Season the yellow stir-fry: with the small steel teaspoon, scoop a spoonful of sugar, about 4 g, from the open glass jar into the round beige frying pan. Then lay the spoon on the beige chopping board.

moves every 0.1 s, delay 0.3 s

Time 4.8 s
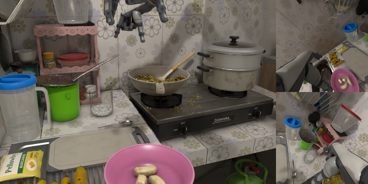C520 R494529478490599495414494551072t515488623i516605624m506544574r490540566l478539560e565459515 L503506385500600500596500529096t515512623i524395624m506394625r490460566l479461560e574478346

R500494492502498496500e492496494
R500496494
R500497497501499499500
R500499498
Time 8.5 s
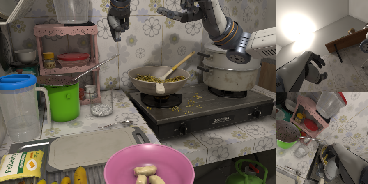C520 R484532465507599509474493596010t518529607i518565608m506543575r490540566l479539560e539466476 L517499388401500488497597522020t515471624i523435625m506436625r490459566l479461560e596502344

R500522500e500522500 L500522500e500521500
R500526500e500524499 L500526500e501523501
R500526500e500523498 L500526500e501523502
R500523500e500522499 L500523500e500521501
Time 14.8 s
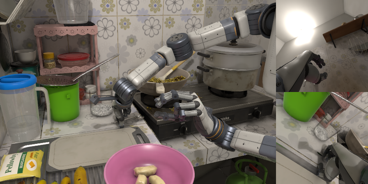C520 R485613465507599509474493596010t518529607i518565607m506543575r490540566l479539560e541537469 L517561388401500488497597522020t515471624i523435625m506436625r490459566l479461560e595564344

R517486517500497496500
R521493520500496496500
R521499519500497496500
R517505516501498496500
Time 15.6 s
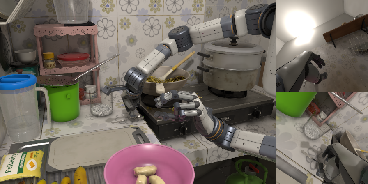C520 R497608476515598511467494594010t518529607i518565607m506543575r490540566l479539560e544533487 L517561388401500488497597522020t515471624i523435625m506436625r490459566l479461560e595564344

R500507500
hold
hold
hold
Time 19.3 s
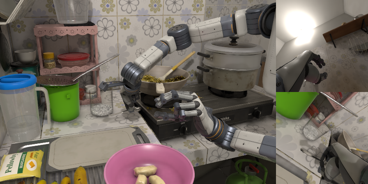C520 R494600471516598510471495596000t517536606i520551607m506544567r490542559l478541554e542530484 L517561388401500488497597522020t515471624i523435625m506436625r490459566l479461560e595564344

hold
R499488491500493500500 L499499504500501500500
R498475482500485500500 L497497509499502500500
R498470479501481499500e497483502 L496497511499502500500
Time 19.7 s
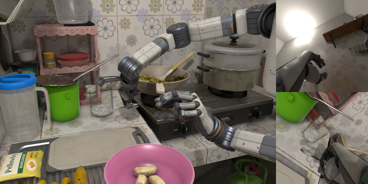C520 R493596469516598510471495596000t517536606i520551607m506544567r490542559l478541554e541529482 L517561388401500488497597522020t515471624i523435625m506436625r490459566l479461560e595564344

R498472479501481499500e498483502 L497497511499502500500
R498471478501481499500e498483501 L497497511
R499471479501481499500 L497497510499502500500
R499471479500481498500t501503499 L496497510499502500500
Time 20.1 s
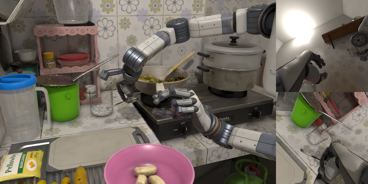C520 R492586462514598514451494587000t517536606i520551607m506544567r490542559l478541554e541524483 L515560392401500490498598521020t515471624i523435625m506436625r490459566l479461560e594564345

R499472478500481498500 L496497511499503500500
R502476477500481499500 L496497511
R506479476501481499500 L497498510500502500500
R508481475501481499500 L497497510500502500500
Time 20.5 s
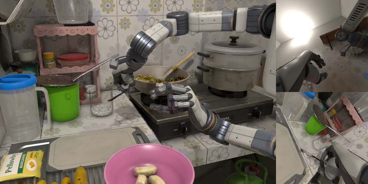C520 R491572451511598519426495567000t518536606i520551607m506544567r490542559l478541554e540516483 L514558398400500494498598520020t515471624i523435625m506436625r490459566l479461560e592564348

R509483473500481499500 L497497511499502500500
R509484472500482499500 L496497510499502500500
R510483472501481499500 L496497511499502500500
R509483475501482499500e499488496 L496497510499502499500
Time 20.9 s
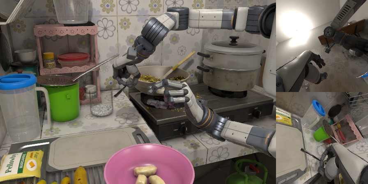C520 R494565442506597522411495546000t518537606i520551607m506544567r490542559l478541554e539513483 L512557402400500496499598520020t515471624i523435625m506436625r490459566l479461560e591564350

R507485479500484499500 L497497510499502499500
R504485482500487499500 L497497511499503500500
R503486485500489499500 L497498511
R501492491500493499500 L498499506
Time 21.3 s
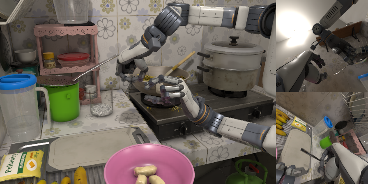C520 R498557430501597524402496518000t518537606i520551607m506544567r490542559l478541554e539508480 L510556407400500499500598518020t515471624i523435625m506436625r490459566l479461560e589563353

hold
R500500500
hold
L500499500
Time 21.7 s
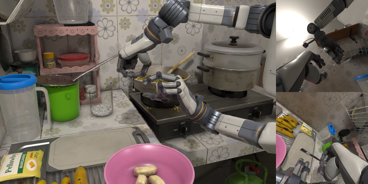C520 R498553425499597525400498507000t518537606i520551607m506544567r490542559l478541554e538507479 L510555410400500501500599517020t515471624i523435625m506436625r490459566l479461560e588563355

R499500500500501495500 L497499500499499501500
R498500500500501490500 L494498499498497502500
R498500499500500488500 L493497499498496502500
R498500499501500488500 L493497499498497502500
R499500500501501488500 L491498499498498502500
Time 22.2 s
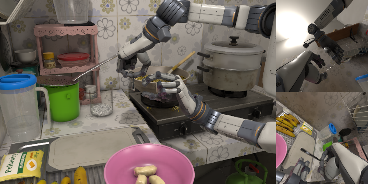C520 R498553425507597525400505508000t518537606i520551607m506544567r490542559l478541554e538507478 L508554409400499499499599516020t515471624i523435625m506436625r490459566l479461560e587563356

R499500500500501489500 L488499499
R499500500500500494500 L488500500
L491500500
R500500500500500500500t501504498i500498500 L495500499
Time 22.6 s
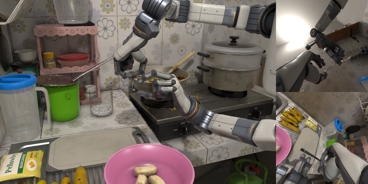C520 R498553425522594525403521509000t518537606i520551607m506544567r490542559l478541554e537506475 L505554409400496496496599513020t515471624i523435625m506436625r490459566l479461560e586562358

hold
hold
hold
Lt500494500i500504500m500504500
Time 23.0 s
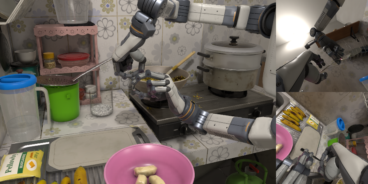C520 R498553425525593525403524508000t518537606i519551608m506544567r490542559l478541554e537506474 L502553409400496496496599513020t515471624i523435625m506436625r490459566l479461560e584561360

L499500500
Lm500504500
Lt500495500i500504500m500505500
Lt500495500i500504500
Lt500495500i500504500m500505500
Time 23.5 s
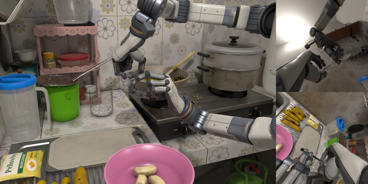C520 R498553425525593525403524508000t518537606i519551608m506544567r490542559l478541554e537506474 L501553409400496496496599513012t515466625i523439625m506439625r490459566l479461560e584561360

Lt500495500i500504500m500505500
Lt500495500i500504500m500505500
Lt500500499i500504500m501500500
Lt500500499i500505500m500499499
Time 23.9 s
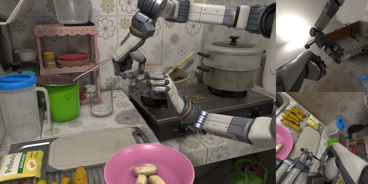C520 R498553425525593525403524508000t518537606i519550608m506544567r490542559l478541554e537506474 L501553409400496496496599513002t515461625i523443625m506444625r490459566l479461560e584561360

Lt500494498i500501499m500503498r500500499
Lt501488497i499502499m499505498r500500498l500500498
Lt501485496i499503498m500506498r500500497l500500497
Lt501487496r500500497
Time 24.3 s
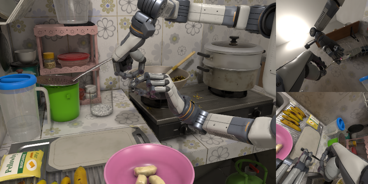C520 R498553425525593525403524508000t518537606i519551608m506544567r490542559l478541554e537506474 L501553409400496496496599513001t515462625i524447626m506445625r490459566l479461560e584561360

Lt501489496i499505498m500506497r500500497l501500497
Lm499507497r500500497
Lr500500497l501499498
Lr500500497l500500498
hold
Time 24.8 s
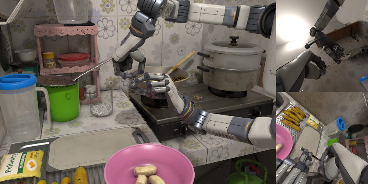C520 R498553425525593525403524508000t518537606i519551608m506544567r490542559l478541554e537506474 L501554409400496496496599513000t515459625i524446625m507446625r490460563l479461557e584561360

Rt500502499i500499499 Lr500499497l500500498
Rt501500500i500499500
Rt500498500i500502500
Rt500495500i500504501 Lr500499498l500499499
Rt499490500i498515500m500500502r500500502l500499501
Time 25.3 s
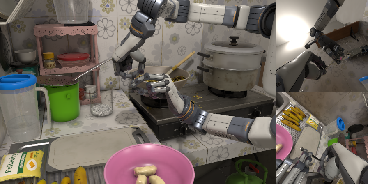C520 R498553425525593525403524508000t518537606i519551608m506544567r490542559l478541554e537506474 L501553409400496496496599513000t515460625i524446625m506447625r490459558l479460553e584561360

Rt499489501i498513500r500498503
Rt500496500m500499505r500498503l500500502 Lr499499499l500499499
Rt500502500m500499505r500499503l500500502
Ri500500499m500500505
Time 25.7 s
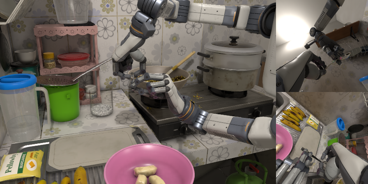C520 R498553425525593525403524508008t518529607i518560609m506544568r490541560l478540554e537506474 L501553409400496496496599513000t515460625i524446625m506447625r490458557l478459552e584561360

Rm500500502r500500502l500500502
Rm500500501r500500502
Rm500500501l500500502
Rl501499502
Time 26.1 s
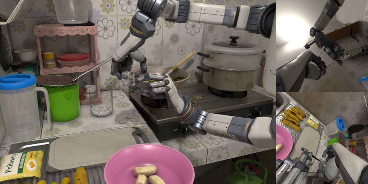C520 R498553425525593525403524508010t518529607i518565608m506543573r490540564l478540557e537506474 L501553409400496496496599513000t515460625i524446625m506447625r490458556l478459551e584561360

R499496499t499489500i499512500r500500501
R496488497t497483508i497522513
R495483496500501500500t498477516i496531518
R495484498500502501500t498469515i499528513
R495489504499505504500t500474508
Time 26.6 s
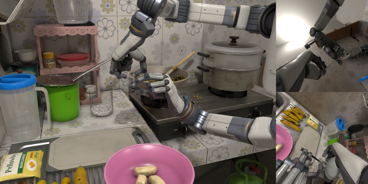C520 R498551425525593525403524508023t517521609i516575611m506543574r490540566l479539559e537505473 L501553409400496496496599513000t515460625i524446625m506447625r490458556l478459551e584561360

R494495511498509507500i502508499
R494500517497513509500t500494499 L501500496
R494503520497515510500e504500517 L502499487500499499500e500497487
R494504521497515510500 L502498479499497499500
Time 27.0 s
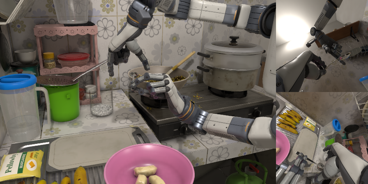C520 R496546425523595523403520514067t515491624i515603624m506544574r490540566l479539559e537504472 L501553409400496496496599513000t515460625i524446625m506447625r490458556l478459551e584561360

R494504520497515510500 L502498477499497499500
R495506521497516511500 L502498477500497499500
R495506520497515511500 L502498478500497500500
R495507519497515510500 L502498478499497500500m499507496r500499500
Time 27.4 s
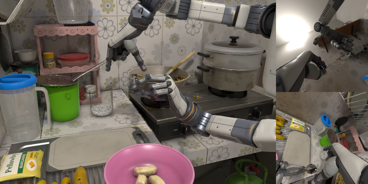C520 R492547435511598513407506537072t515488623i516606624m506544574r490540566l479539559e539505481 L502553401400498493497599512000t515460625i524446625m506447625r490458556l478459551e585560353

R495508518497515510500 L503498478
R495507518497515511500 L503498477500498499500
R495507518497515511500 L502497477500497499500
R495508517497515510500 L502498478499497499500
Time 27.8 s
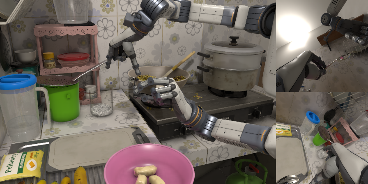C520 R489550443498600507418494557072t515488623i516606624m506544574r490540566l479539559e541508486 L503552391401498489497599511000t515460625i524446625m506447625r490457556l478459551e588559346

R495508517497516510500 L502498478499497500500
R495508518497516510500 L502498478499497500500e505494486
R495508518497515511500 L502498478500497499500e505493485
R495508518497515511500e502504505 L502499483500498499500
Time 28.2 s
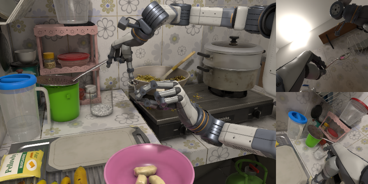C520 R487554450483598505435485575072t515488623i516606624m506544574r490540566l479539559e542511490 L505551381401499485498599510000t515460625i524446625m506447625r490457556l478459551e591558339

R496508517497515511500 L501500492
R495508517496515510500
R495510518496515510500 L500500501t501490497
R495512518497516510500
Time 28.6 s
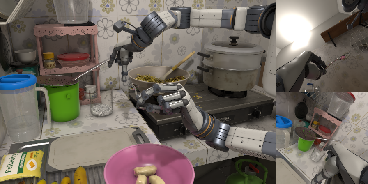C520 R484557458468595506457480588072t515488623i516606624m506544574r490540566l479539559e543513492 L505551374402500482498600510000t515460625i524446625m506447625r490457556l478459551e593556334

R495514517497516510500
R494516517497515511500 L500500500
R495516517497515511500
R495516517497515510500
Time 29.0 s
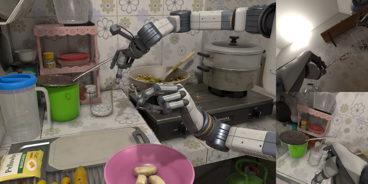C520 R481561465457590509479480596072t515488623i516606624m506544574r490540566l479539559e544516493 L505551375402500482498600510000t515460625i524446625m506447625r490457556l478459551e593556335

R494516517497515510500
R494517518497515511500e499508496
R495516517497515511500
R495516517496515510500
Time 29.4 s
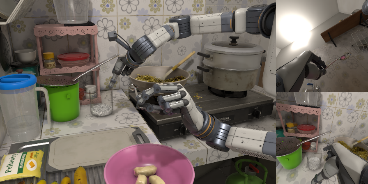C520 R479568473446583516504483598072t515488623i516606624m506544574r490540566l479539559e544522492 L505551375402500482498600510000t515460625i524446625m506447625r490457556l478459551e593556335

R493516517496515510500e501518493
R493515516497515511500e504529491
R494516517497516511500e507536488
R496513514498512508500e507529490
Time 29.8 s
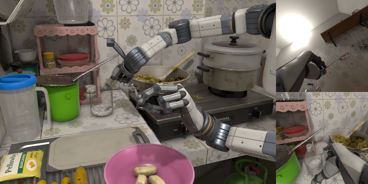C520 R475575482438574527531492595072t515488623i516606624m506544574r490540566l479539559e544528489 L505551374402500482498600510000t515460625i524446625m506447625r490457556l478459551e593556334

R499507508499506504500e504514495
hold
hold
hold
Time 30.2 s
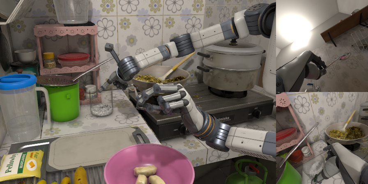C520 R473581488435567535547500588072t515488623i516606624m506544574r490540566l479539559e546539485 L505551375402500482499600510000t515460625i524446625m506447625r490457556l478459551e593556335

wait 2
Rt500497499i500504499m500501505r500500501
Rt499489495i502513494m499510522r499500512l500499507
Rt499482490i504519488m497545540r497523541l499505528
Rt503480486i505520486m498577530r496566546l494538545
Rt503485488m499576510r497583527l490579523
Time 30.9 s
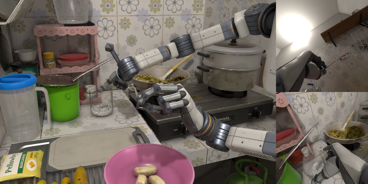C520 R473580488435567535547500588073t515487623i516606624m506544575r490540566l479539559e546539485 L505551375402500482498600510000t515460625i524446625m506447625r490457556l478459551e593555335

Rt501492492i502507492r500565501l491576500
Rt497497496m500518493r501530491l495550479
Rr501514492l500515487
R499502500t499504504i500495505m500495505r500500502l503498502
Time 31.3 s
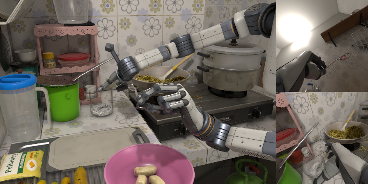C520 R473580488435567535547500588096t517466610i520627610m504612615r486595617l473574606e546539485 L505551375402500482498600510000t515460625i524446625m506447625r490457556l478459551e593555335

R494509503t501511509i500490509m500489509r500499503l502497503
R489517506t501505504i500499501m500500499l501499501
R487521507t500501501i500497503m500496503r500497503l501498502
R487522506t500501501i500496503m500497503r500495503
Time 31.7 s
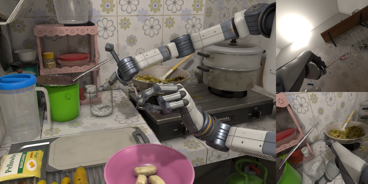C520 R473580488435567535547500588096t514464607i521629607m504629609r487628606l470621588e546539485 L505551375402500482498600510000t515460625i524446625m506447625r490457556l478459551e593555335

R488519506i500495504m500496504r500496503
R490516505t500504502i500496503m500496503l500498502
R491514504t500503502m500498501l500499501
R493511504t500499499m500499500
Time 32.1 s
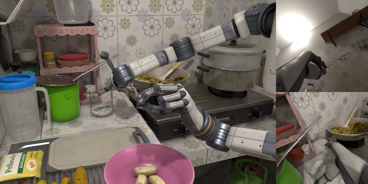C520 R467590491435567535547500588096t515470613i521621615m504622616r487621612l472617592e544542477 L505551375402500482498600510000t515460625i524446625m506447625r490457556l478459551e593555335

R496506502t500502501i500497501m500499500
Rt500500501i500499500
Rt500501501i500498501m500499501
Rt500501500m500499501
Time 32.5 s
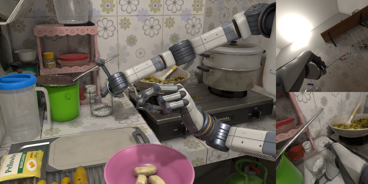C520 R464595493435567535547500588096t515473614i521619616m504619617r488620614l472616593e543543470 L505551374402500482498600510000t515460625i524446625m506447625r490457556l478459551e593555335

Rt500500499i500496503m500495504r500493504l500495504
Rt500511507i500489507m500489508r500487508l500489508
Rt500511507i500489507m500488507r500488507l500489508
Ri500492504m500487504r500488504l500489507
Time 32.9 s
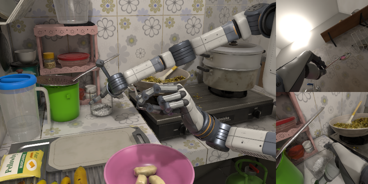C520 R464595492435567535547500588096t515474615i521617617m504619618r488620614l472616593e543543470 L505551374402500482498600510000t515460625i524446625m506447625r490457556l478459551e593555335

Ri500502498m500486501r500488501l501491506
Ri500502498m500488500r500487500
R499501500m500488500r500487500
Rt501511504i500493503m500499500r500499500l500498501
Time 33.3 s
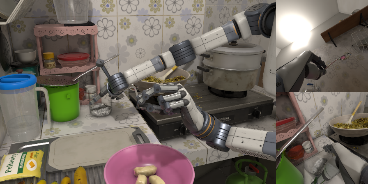C520 R464595493435567536547500588096t515481620i521611622m504606625r488607621l472604602e543543470 L506551375402500482498600510000t515460625i524446625m506447625r490457556l478459551e593555335

Rt501529506i500482506m500495500
Rt501547505i499474506m500491500 L500500500
R500500501t502551503i499472506m500485500
Rt502546501m500484499r500498501
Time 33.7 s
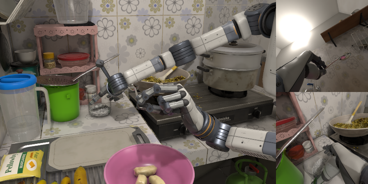C520 R464595492435567535547499588096t515482621i521610623m504596625r488593621l473598606e543543470 L505551374402500482498600510000t515460625i524446625m506447625r490457556l478459551e593555335

Rr500497501
Ri500473505m500483499r500496501
hold
hold
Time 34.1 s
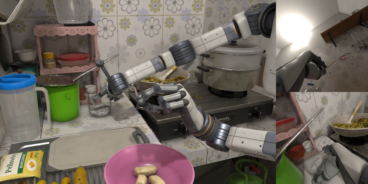C520 R464595493435567535547500588096t514490623i520606624m504598625r488597621l472597606e543543470 L505551374402500482498600510000t515460625i524446625m506447625r490457556l478459551e593555335

R500495500t503546501i500477504
R500489500
R500483498500499500500
R502479495501497500500
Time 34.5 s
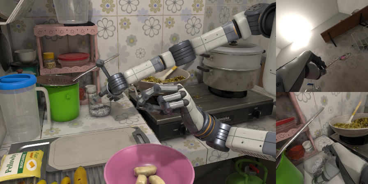C520 R464595493435567535547500588096t514490623i520603625m505597625r487595622l472597606e543543470 L505551374402500482498600510000t515460625i524446625m506447625r490457556l478459551e593555335

R505474490502494499500
R507472485503492499500
R508472483504489499500t505545501i500479504r500496500e504491523
R509475483505487498500e504490522
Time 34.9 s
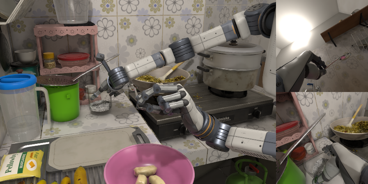C520 R464588491434567534544499590095t513490623i521603625m504598625r487595622l472597606e544541475 L505551374402500482498600510000t515460625i524446625m506447625r490457556l478459551e593555335

R509481485506485498500
R509486485506484497500t505545501r501500500
R508488486506483497500
R508488486506483498500
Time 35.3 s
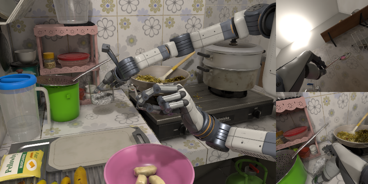C520 R468577483430567525525490596096t513490623i521603625m504597625r487595622l472597606e546537487 L505551375402500482498600510000t515460625i524446625m506447625r490457556l478459551e593556334

R508488487506484498500m499483499r500498500
R508488487506483497500
R508487487506483497500
R509488487506483498500t505544501i500479504m500483500r500500501
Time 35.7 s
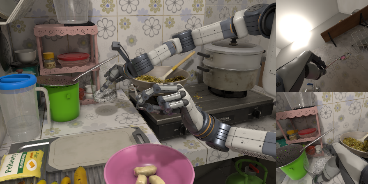C520 R471573477428568515503482598096t514490623i521604625m504597625r488595622l472597606e549536493 L505551374402500482498600510000t515460625i524446625m506447625r490457556l478459551e593556334

R509488486506483498500e507488514
R508488487506484497500r500498500
R507487487506484497500t504544501r500494500
R508487487506483497500
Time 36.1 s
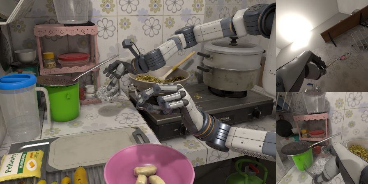C520 R475568471429570502477474594096t514490623i520603625m503597625r487595622l472597606e552533500 L505551374402500482498600510000t515460625i524446625m506447625r490457556l478459551e593556334

R508487487506483498500t503544501i501480504r501500500
R508488487506483498500t502544501r500502500
R507489485507485497500
R507489484508487495500r500497500
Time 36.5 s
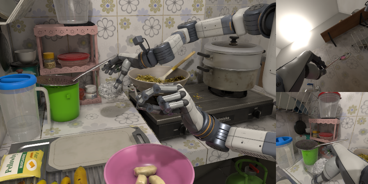C520 R478563465433574491453467582095t515490623i520603625m503597626r487594622l472597606e555528505 L505551374402500482498600510000t515460625i524446625m506447625r490457556l478459551e593556335

R506490483510489494500t502544501i501481504r501495500
R506492482512491494500r501497500
R506493481513492493500i501480504r500502500
R507493481513493493500
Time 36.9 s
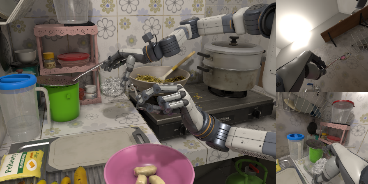C520 R482559457442580487433462564096t514490623i520603625m504597626r487594622l472597606e557524508 L505551374402500482498600510000t515460625i524446625m506447625r490457556l478459551e593556335

R506493480513493493500e486494487
R506493480513493492500i501481504r500496500
R506493480513493492500r501494500
R507493480513492493500r500497500
